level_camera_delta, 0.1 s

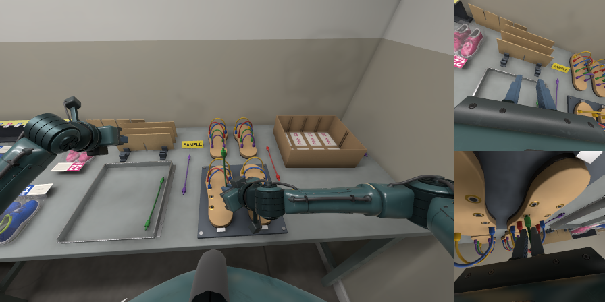R 2 467 350, -44 63 64, -82 0 -57, 8. L -338 334 433, -3 66 75, 99 -7 10, 31. Base. Camera 540, 0 66 75, 100 0 0

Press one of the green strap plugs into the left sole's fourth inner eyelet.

R500500500500500500492 B500500500
